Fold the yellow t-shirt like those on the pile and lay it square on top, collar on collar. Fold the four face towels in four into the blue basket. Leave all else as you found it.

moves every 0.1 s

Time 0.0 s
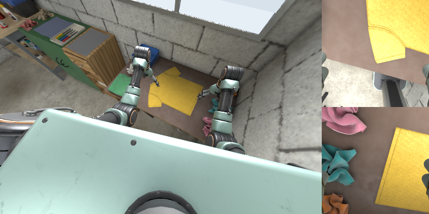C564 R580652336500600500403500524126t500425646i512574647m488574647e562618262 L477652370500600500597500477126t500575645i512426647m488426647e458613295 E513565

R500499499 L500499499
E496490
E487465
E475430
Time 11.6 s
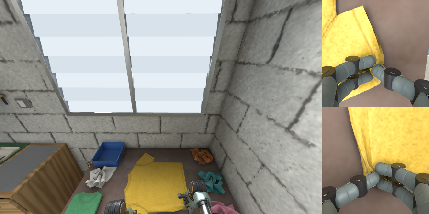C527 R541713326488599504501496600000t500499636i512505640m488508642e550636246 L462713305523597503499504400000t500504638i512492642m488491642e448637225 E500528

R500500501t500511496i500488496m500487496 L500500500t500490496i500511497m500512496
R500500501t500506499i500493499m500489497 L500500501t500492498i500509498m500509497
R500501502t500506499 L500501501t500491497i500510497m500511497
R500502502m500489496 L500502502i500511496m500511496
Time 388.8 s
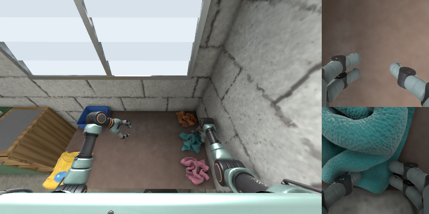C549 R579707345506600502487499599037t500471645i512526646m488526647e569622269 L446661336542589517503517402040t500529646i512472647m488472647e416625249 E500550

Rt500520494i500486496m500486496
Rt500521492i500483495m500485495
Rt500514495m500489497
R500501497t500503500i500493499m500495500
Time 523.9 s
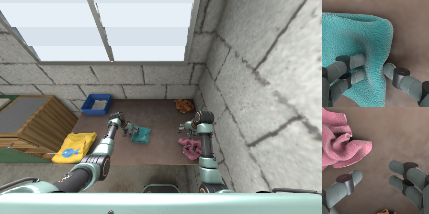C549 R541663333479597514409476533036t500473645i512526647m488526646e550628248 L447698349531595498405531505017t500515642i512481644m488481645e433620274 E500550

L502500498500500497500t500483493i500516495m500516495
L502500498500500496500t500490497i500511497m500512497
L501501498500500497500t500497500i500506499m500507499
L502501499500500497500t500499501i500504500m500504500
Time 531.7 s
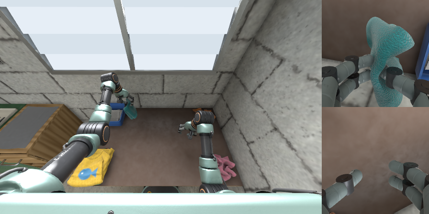C549 R541663333479597514409476533036t500473645i512526647m488526646e551628248 L443646383525597507403525502003t500510643i512490645m488489645e434599299 E500550

B524532501
B516523500
B509512500
hold
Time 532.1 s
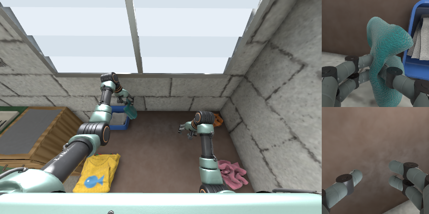C550 R542663332479597514409476533036t500473645i512526647m488526646e552628246 L444646382525597507403525502003t500510643i512490645m488489645e435599298 E500550

hold
hold
hold
hold
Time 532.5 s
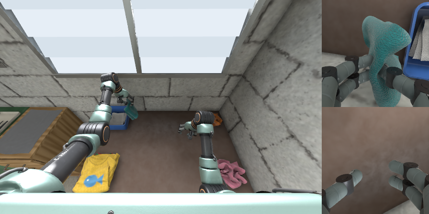C549 R540663333479597514409475533036t500473645i512526647m488526646e549628249 L443645383525597507403524502003t500510643i512490645m488489645e432599301 E500550

hold
hold
hold
hold
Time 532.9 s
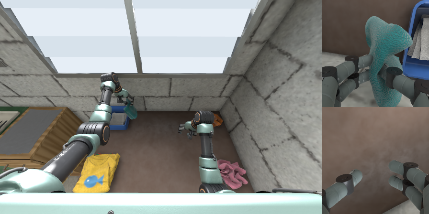C549 R541663333479597514409476533036t500473645i512526647m488526646e551628248 L443646383525597507403525502003t500510643i512490645m488489645e433599300 E500550

hold
hold
hold
hold
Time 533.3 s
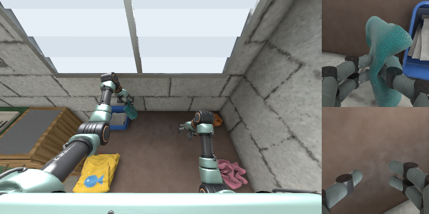C549 R540663333479597514409476533036t500473645i512526647m488526646e550628248 L443646383525597507403525502003t500510643i512490645m488489645e433599300 E500550

hold
hold
R501500499 L501499498
R500505499e500506502 L500505498e500504502
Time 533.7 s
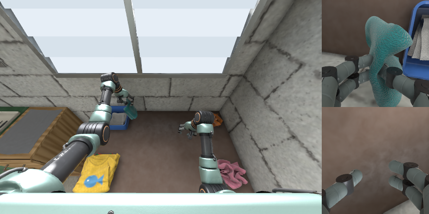C549 R541663333479597514409476533036t500473645i512526647m488526646e550628248 L443646383525597507403525502003t500510643i512490645m488489645e433599300 E500550

R500513499e500514502 L500513499e500512502
R500521499e500520501 L500521499e500519502
R500526499e501522500 L500526499e501521501
R500524499e501521500 L501524498e500520501
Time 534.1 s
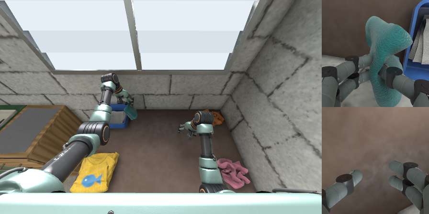C549 R540664333479597514409476533036t500473645i512526647m488526646e550628248 L443647383525597507403525502003t500510643i512490645m488489645e433599300 E500550

R501522499e501521501 L501521498e500519501
R501520499e501521502 L501518498e500519502
R500518499e500521502 L500518499e500518502
R500514499e499521503 L500514499e500518502
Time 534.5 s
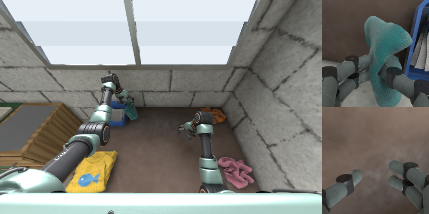C549 R541665333479597514409476533036t500473645i512526647m488526646e550628248 L443647383525597507403525502003t500510643i512490645m488489645e433599300 E500550

R500507499e499514503 L500506499e500512502
hold
hold
hold
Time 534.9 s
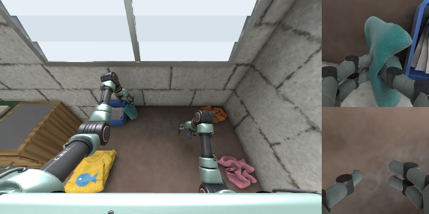C549 R541663333479597514409476533036t500473645i512526647m488526646e550628248 L443645383525597507403525502003t500510643i512490645m488489645e433599300 E500550

L500500498
hold
hold
hold
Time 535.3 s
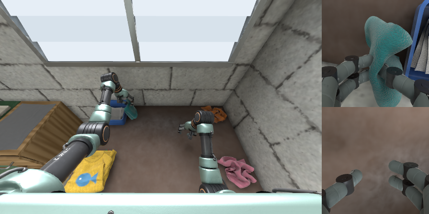C549 R540663333479597514409476533036t500473645i512526647m488526646e550628248 L443646383525597507403525502003t500510643i512490645m488489645e433599300 E500550

L488502499
L476505500
L469507500
L469507500
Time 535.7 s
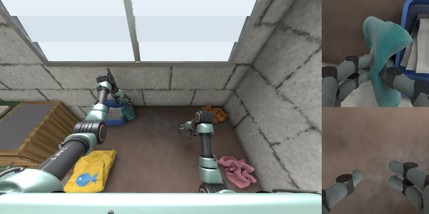C549 R540663333479597514409476533036t500473645i512526647m488526646e550628248 L435648384525597507403525502003t500510643i512490645m488489645e428597300 E500550

L471507500500499501500
L473505500500499502500
L475505499
L475506499500500502500
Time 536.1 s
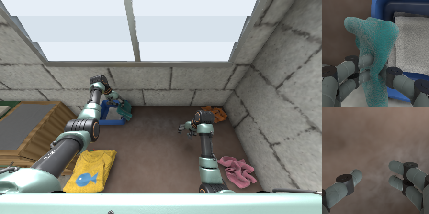C549 R541663333479597514409476533036t500473645i512526647m488526646e550628248 L423651384523597507403523501003t500510643i512490645m488489645e423594301 E500550

L475506499501500503500
L475505499501500503500
L477507498500500505500
L479508499500500507500
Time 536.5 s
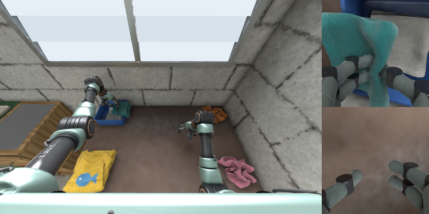C549 R541663333479597514409476533036t500473645i512526647m488526646e551628248 L413654384519598507402519501003t500510643i512490645m488490645e419591302 E500550

L480509499501500508500
L480510498501499508500
L480510498501499509500
L480509498502500509500
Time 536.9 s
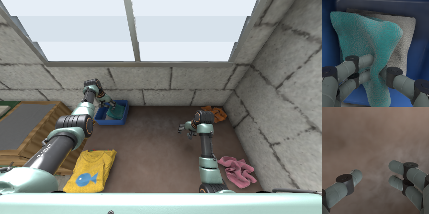C549 R541663333479597514409476533036t500473645i512526647m488526646e550628248 L404659385508599508400508501003t500510643i512490645m488490645e418589303 E500550

L484510498502500509500i500520490
L488511498502499508500
L491511498502499508500
L490511498503500509500
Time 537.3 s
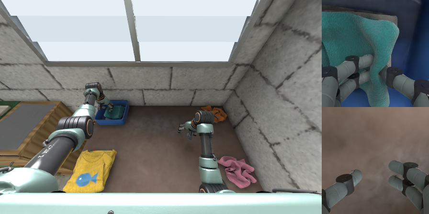C549 R541663333479597514409476533036t500473645i512526647m488526646e550628248 L397664384496599510400496500003t500510643i512490644m488490645e419591302 E500550

L490511498503500509500
L490511498503500508500
L494507498
hold
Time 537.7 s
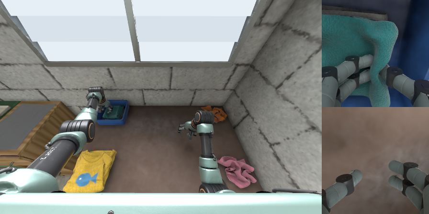C549 R541663333479597514409476533036t500473645i512526647m488526646e550628248 L393668385487598514401486500003t500511643i512491644m488490645e419594300 E500550

hold
hold
hold
hold
L500498498
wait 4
L502501498500499501500
L504504498
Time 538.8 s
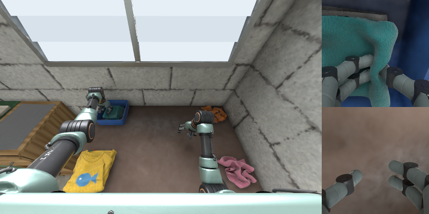C549 R541663333479597514409476533036t500473645i512526647m488526646e550628248 L393669384486598514401486500003t500511643i512491644m488490645e419594300 E500550

L505505499
L505504499
L504503499
hold
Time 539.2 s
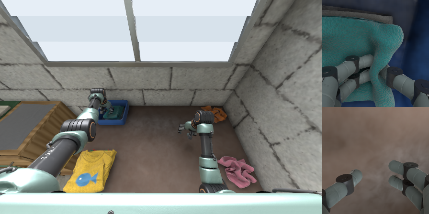C549 R541663333479597514409476533036t500473645i512526647m488526646e550628248 L394671385486598514401486499003t500511643i512491644m488490645e421594301 E500550

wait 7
Lt500476486i500518492m500518491
Lt500489494i500507497m500507496
Lt500506500i500493501m500493500
Lt500513502i500487502m500487501
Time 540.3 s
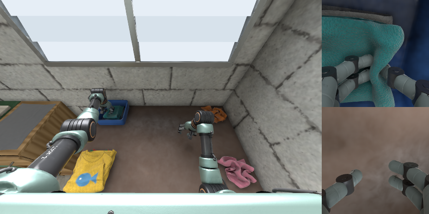C549 R541663333479597514409476533036t500473645i512526647m488526646e550628248 L394671385486598514401486499012t500515644i512487645m488486645e421593301 E500550

Lt500514502i500485502m500486502
Lt500513502i500486502m500487502
Lt500505501i500489502m500490502
L500499498500500499500t500500501i500491501m500493501
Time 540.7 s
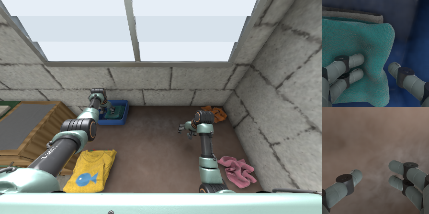C549 R541663333479597514409476533036t500473645i512526647m488526646e550628248 L395671385486598514401486499034t500526646i512476646m488475647e421593301 E500550

Lt500498500i500493502
hold
Li500497501m500499500
Li500498501
Li500499501m500501501
Li500500501m500502501
hold
L501498498i500501500m500502500
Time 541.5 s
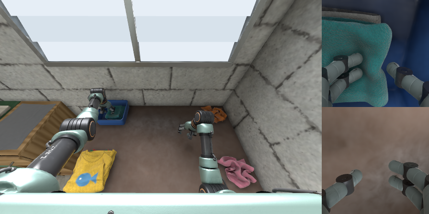C549 R540663333479597514409476533036t500473645i512526647m488526646e550628248 L394671385487598514401487499033t500524646i512475647m488475647e420593302 E500550

L500491498499501500500m500502500
L500484498499501499500m500502500
L499479498499500498500i500501500m500502499
L501477496499500497500
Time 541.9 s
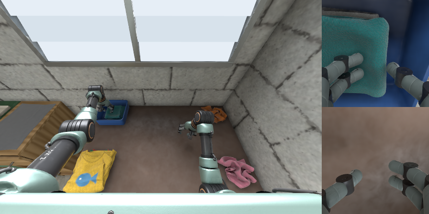C549 R541663333479597514409476533036t500473645i512526647m488526646e550628248 L394665384489599512401489500031t500524646i512475647m488477647e419594300 E500550

L505470493498501494500i500502500
L511465491497501491500
L514462490496500489500
L514465490496500489500
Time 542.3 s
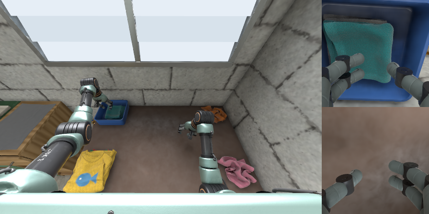C549 R541663333479597514409476533036t500473645i512526647m488526646e550628248 L399651381502600508400501501030t500524646i512477647m488477646e416595299 E500550

L509477493498500492500
L504491497
L501498498
hold
hold
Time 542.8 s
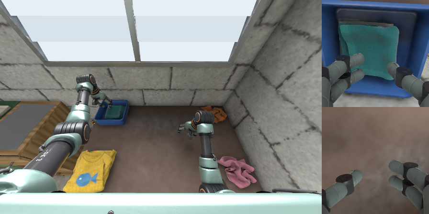C549 R541663333479597514409476533036t500473645i512526647m488526646e550628248 L401648380507600507400507501030t500524646i512477647m488477646e415594298 E500550

hold
R501495499e500496501 L500495499e501493503
R501488499e500489501 L500488499e501486503
R501480499e500481502 L501479499e501479502
R500474499e500477502 L501474498e501476502
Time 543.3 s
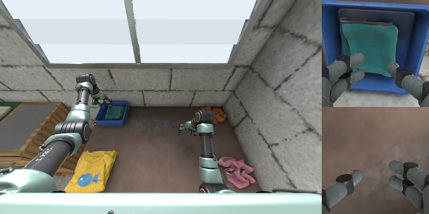C549 R541663333479597514409476533036t500473645i512526647m488526646e551628248 L400647380507600507400506501030t500524646i512477647m488477646e415594298 E500550

R500471499e500476503 L501470498e500474502
R501473498e500477503 L501472498e500475502
R501477499e500478502 L501476499e501475502
R501478499e500478501 L501478499e501476502
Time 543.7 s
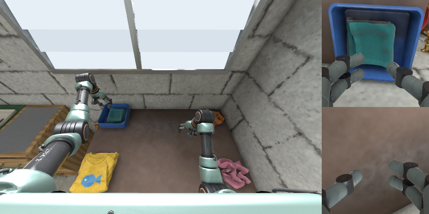C549 R541661333479597514409476533036t500473645i512526647m488526646e550628249 L400646380507600507400506501030t500524646i512477647m488477646e415594299 E500550

R500479499e500478502 L501478499e501476502
R500477499e500478501 L501476498e501475502
R501478499e500478501 L501476498e501475502
R501480499e501478501 L501479498e501476502
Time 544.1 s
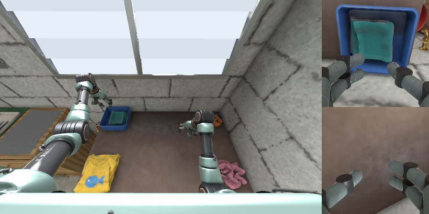C549 R541662333479597514409476533036t500473645i512526647m488526646e550628249 L401646380507600507400506501030t500524646i512477647m488477646e415594298 E500550

R501487499e501481500 L500486498e501479502
hold
L501499498
hold
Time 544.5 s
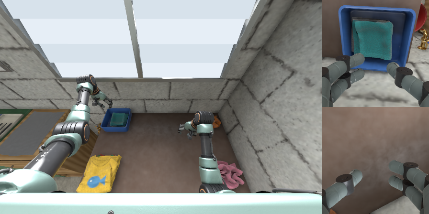C549 R541664333479597514409476533036t500473645i512526647m488526646e551628248 L400648380507600507400506501030t500524646i512477647m488477646e415595298 E500550

hold
hold
R501498498 B498500500
B488502500
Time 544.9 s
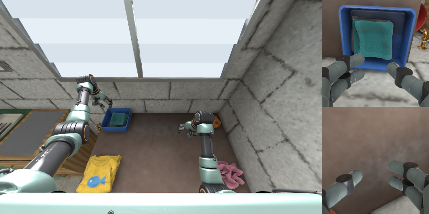C549 R541663333479597514409476533036t500473645i512526647m488526646e551628248 L400648380507600507400506501030t500524646i512477647m488477646e415595298 E500550

B473505500
B458508500
B451510500
R498496493 B450510500
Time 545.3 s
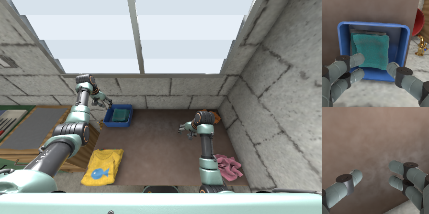C550 R541663331479597514409476533036t500473645i512526647m488526646e550628245 L400648379506600507400506501030t500524646i512477647m488477646e414595295 E500550

B458508499
B474504500
hold
hold
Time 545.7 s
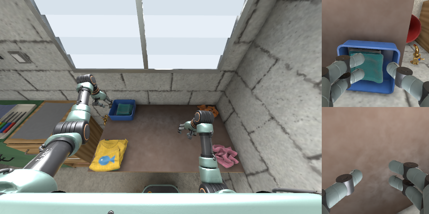C549 R541663335479597515409475533036t500473645i512526647m488526646e552629253 L401647382507599508400507501030t500524646i512477647m488477646e416594303 E500550

L503503509
hold
hold
hold
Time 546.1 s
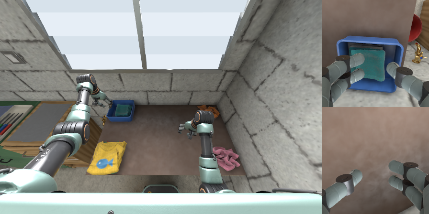C550 R540664332479597513409476533036t500473645i512526647m488526646e550628246 L400648379506600507400506501030t500524646i512477647m488477646e414594296 E500550

hold
hold
hold
hold
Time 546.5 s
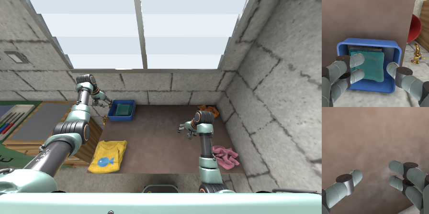C549 R541663334479597514409476533036t500473645i512526647m488526646e550628249 L400648381507600507400506501030t500524646i512477647m488477646e415594299 E500550

R507503497499504499500t500498500i500502500m500502500 L509505498500496496500t500501500i500499499m500499500
R512506492498509497500 L517510493500491492500
R516508490497511497500 L522513491500488490500
R516508492497510497500 L523512492500488490500i500499500m500499500
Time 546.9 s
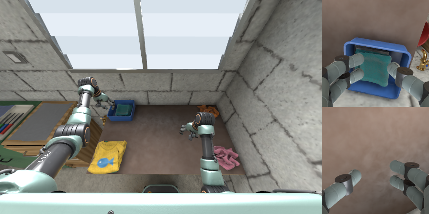C549 R545666331483598513412479542039t500472645i512528647m488528646e553629246 L406652379515599508402515491032t500525646i512477646m488477646e415597296 E500550

R516508493497510497500 L523512494499489490500
R516509494498511496500 L523513494498489489500
R516508494498511496500 L522512494497489489500
R515507493498510497500 L521510493497489490500
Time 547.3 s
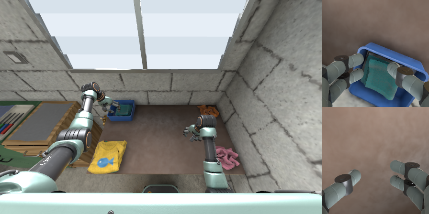C549 R551670329490599511419485556039t500471645i512528647m488528646e556629244 L416657377528596508408529474032t500525646i512476646m488476646e416601293 E500550

R515506492498510497500 L520509492497489490500
R516507491498511497500 L521509491496488489500
R517507492498511496500 L521508491496488489500
R516507493499510496500 L521507492495488489500
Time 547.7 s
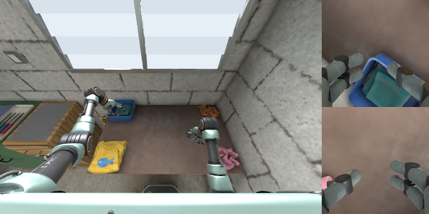C549 R558673326497600509429492570040t500471645i512528647m488528646e560630242 L425662374542590509421541456032t500525646i512476646m488476646e416605290 E500550

R515506493499510496500 L520507492495489489500
R516506492499510496500 L520506491494489489500
R516506492499510496500 L519505491494489489500
R516505492499510496500 L519505491494488489500
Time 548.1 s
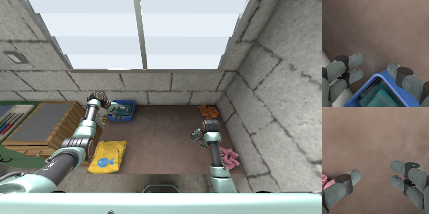C549 R565676323504600508439496579040t500471645i512528647m488528646e563630239 L434665371554584509436548440032t500525646i512476646m488476646e417608286 E500550

R516505492499510496500 L519504491493488489500
R516505492499510496500 L519504490492489489500
R516505492500511496500 L518502491492489489500
R516504492500511496500 L518503490492489489500
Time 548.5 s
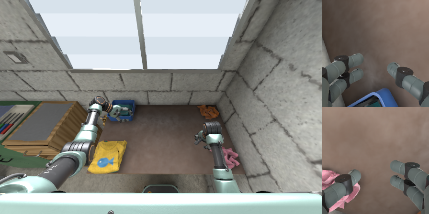C549 R571678320510599506450500587040t500471645i512528647m488528646e566629238 L440666368564577510453549427032t500525646i512476646m488476646e418611284 E500550

R516504492500510496500 L517501490492490489500
R516503492500509496500 L517501490491490489500
R516503492501509496500 L516500491491490489500
R516503492501510496500 L516501490490489488500
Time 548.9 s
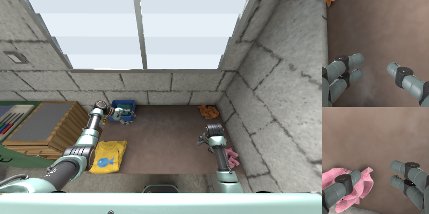C549 R577680318516599504462502593040t500471645i512528647m488528646e569629236 L447667364573567511472545415032t500525646i512476646m488476646e418614280 E500550

R515503492501510496500 L515500490490489488500
R515503492501510496500 L514499491490490489500
R516503492501509496500 L514498491490491489500
R516502492501509496500 L513498490489491489500
